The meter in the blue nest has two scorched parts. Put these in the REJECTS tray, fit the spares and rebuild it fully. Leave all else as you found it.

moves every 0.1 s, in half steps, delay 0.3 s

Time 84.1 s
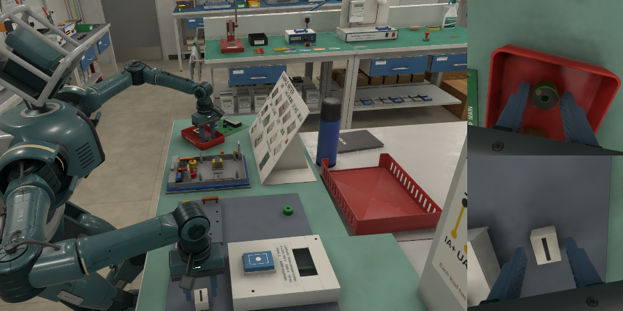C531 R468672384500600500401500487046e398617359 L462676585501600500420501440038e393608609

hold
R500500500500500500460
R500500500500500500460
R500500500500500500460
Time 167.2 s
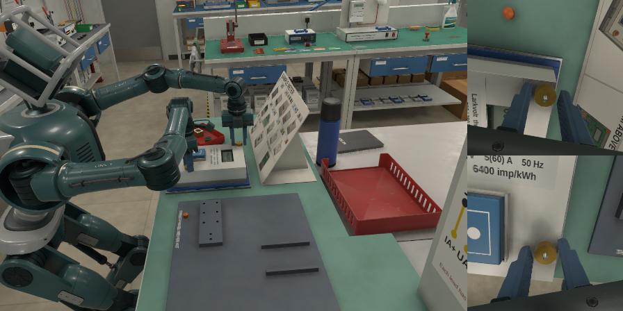C531 R452660503500600500548500412031e447613428 L494659541501600501600499507031e423602565

L500502500500496500500
R500500500500500500469 L500500502500500500469
hold
L500500500
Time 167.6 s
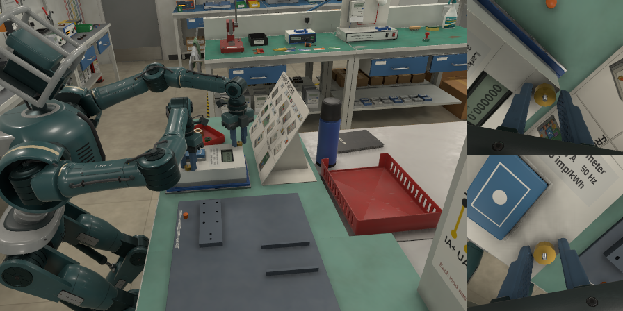C531 R452660503501600501585500447031e446613428 L494659541500600501584499555031e423600564

hold
hold
hold
R500500500498546500500 L500500500500546498500
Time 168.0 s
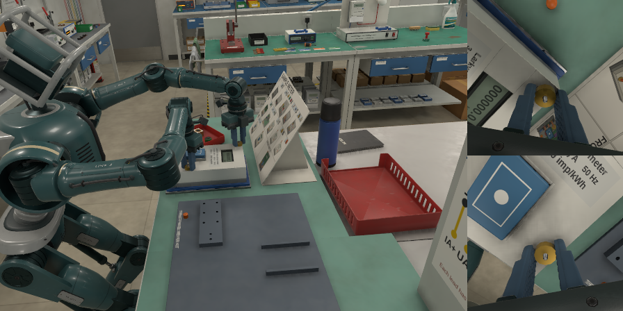C531 R452660503501600501585500447024e447613428 L494659541500600500584500555023e423600564

R500500500500592500500 L500500500500592498500
R500500500500614500500 L500500500502614500500e500504504
R500500500500612500500 L500500498502612500500
R500500500500614500500 L500500498502614500500
R500498502500616500500 L500500498500616500500e500504502
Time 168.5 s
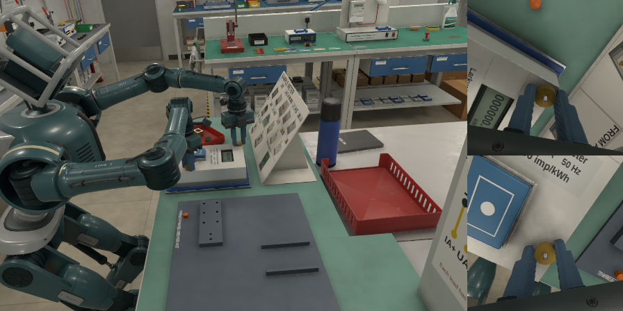C531 R452660503501600500564500423023e446612428 L494659541501600500597499526023e423601565

R500498502500614500500 L500500498500614500500
R500498502500612500500 L500500498500612500500
R500498504502614500500 L498500498502614502500
R500498504502614500500e498484502 L498500498502614502500e500504498
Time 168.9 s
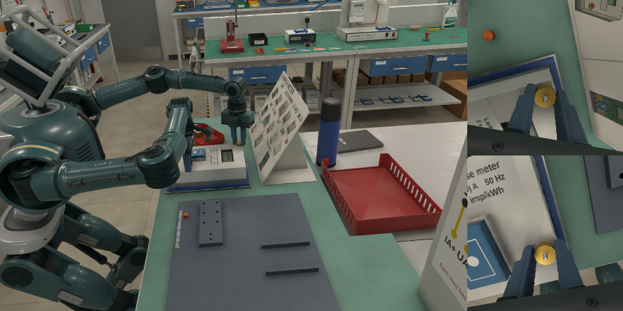C531 R452660502501600500487500401023e446611428 L494659541501600501585500447023e423602565

R500498504502616500500 L498500498502616502500
R500498506502614500500 L498500500502616502500
R502498506502614500500 L498500500502614502500e500504500
R502498506500616500500 L498500500502614500500
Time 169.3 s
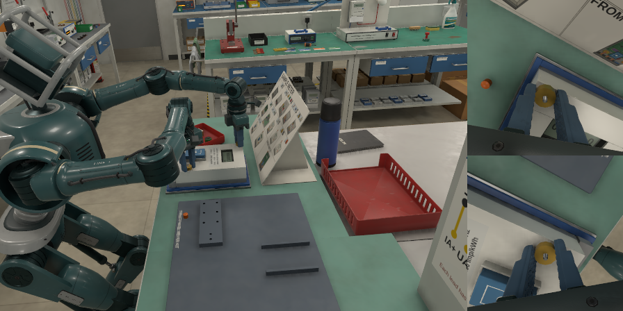C531 R452660502501600500419500441023e446609428 L494659541501600501520500402023e423604566

R504498506500616500500 L498500500502614500500
R504498506502616498500 L498500500502614500500e500502502
R504500504502614498500 L498500500502614502500
R504500504502614498500 L498500500502614500500
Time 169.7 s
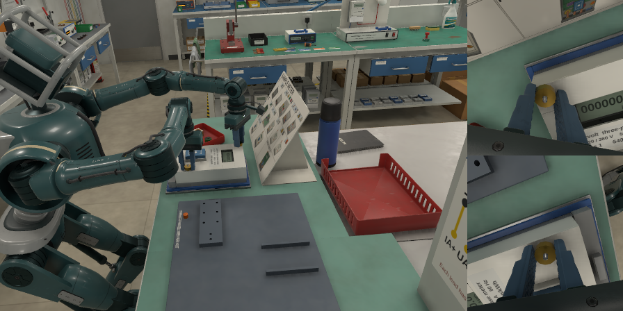C531 R451660502500600500402500519023e446606428 L494659541501600500442501419023e423605566

R506500504500614498500 L498500500502614500500e502500500
R506500504500616498500 L498500500502614500500
R506500502500614498500 L500500500502614500500
R506500502500614498500e494476500 L500500500502614502500
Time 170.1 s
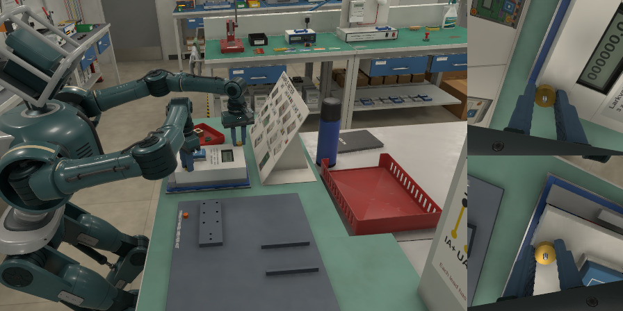C531 R451660502500600500447500585023e445604428 L494659541501600500401501487023e424606567

R506500502500616498500 L500500500502614502500
R506500502500610498500 L500500500502608500500e500498500
R506500500500570498500 L500502500500570500500
R502500502500530498500 L500502500500530500500
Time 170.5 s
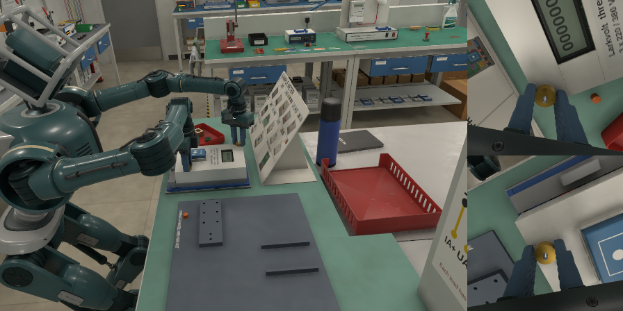C531 R451660503500600500525500597023e445601428 L494659541501600500423500563023e424607567

hold
hold
R502500504500500500512 L500500500500502500512
hold
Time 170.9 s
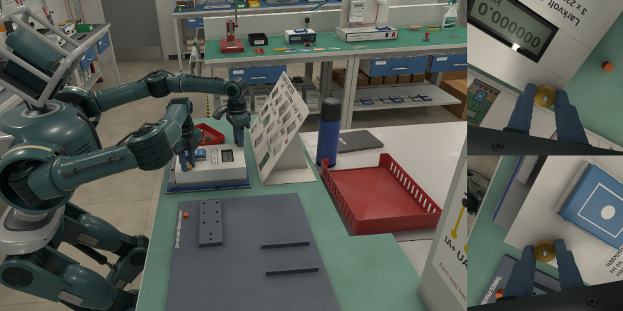C531 R452660502501600500570500572024e444599428 L494659541501600501463500593024e424607567

hold
hold
hold
hold
